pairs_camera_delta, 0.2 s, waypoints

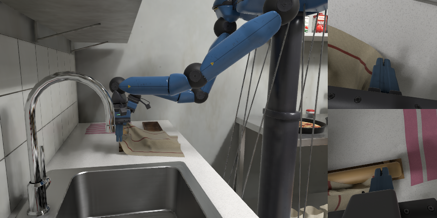R -215 72 1320, -40 91 8, -18 -17 97, 2. L -190 125 1044, -2 98 17, -98 1 -18, 2. Base. Camera 370, 0 -99 -17

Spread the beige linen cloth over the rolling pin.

R: position x=-24 y=-3 z=+12 rotation rx=+0.1 ry=+0.0 rz=+0.2 grip=-2 | L: position x=-10 y=-4 z=+11 rotation rx=+0.5 ry=-0.3 rz=+2.0 grip=-2 | base forward=+0 left=+0 turn_left=+0.0
